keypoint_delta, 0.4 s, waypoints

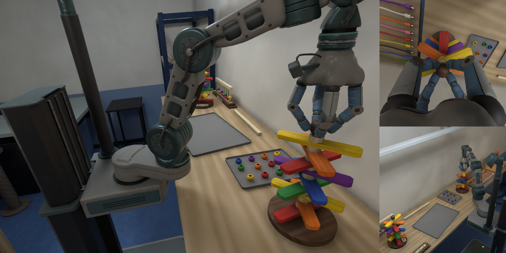R 272 207 411, 0 100 0, 37 0 93, 27, tips 0 -23 158, 23 0 157, 0 23 158, -23 0 157. Base. Camera 498, -3 42 91, 100 8 0

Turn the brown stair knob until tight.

R500499502487500531512500465t500509496i489500495m500487494r511500495 B500500500
